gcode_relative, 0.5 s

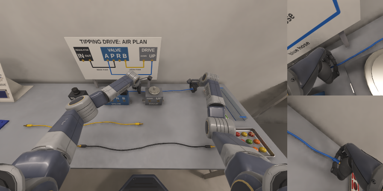R 722 -386 22, 3 -5 -100, 100 -2 3, 2, tips 17 34 106, 19 58 107, 6 45 63, -10 42 56, -22 42 51. L 702 31 22, -7 -12 -99, -99 -8 8, 0, tips 18 -37 107, 20 -52 108, 6 -44 65, -10 -42 58, -22 -41 53. Base. Head 0 46. Camera 116 -1 588, 69 0 -72, 0 -100 0

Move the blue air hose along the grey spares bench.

T1 G91 G1 X-2.1 Y-1.9 Z79.6 A0.0 B0.0 C0.0 S0.0
T2 G91 G1 X-15.2 Y-1.8 Z72.5
